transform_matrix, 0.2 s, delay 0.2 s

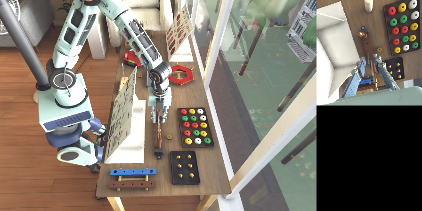R 385 -232 162, 0 0 -100, 93 -37 0, 30. Base. Camera 140 -758 921, 27 60 -75, 92 -39 2
matrix: 0.368 0.930 0.002 0.385 0.930 -0.368 0.003 -0.232 0.004 0.001 -1.000 0.162; gripper: 0.030
base: 0.000 0.000 0.000

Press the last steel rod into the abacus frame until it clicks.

matrix: 0.368 0.930 0.002 0.384 0.930 -0.368 0.004 -0.200 0.004 0.001 -1.000 0.246
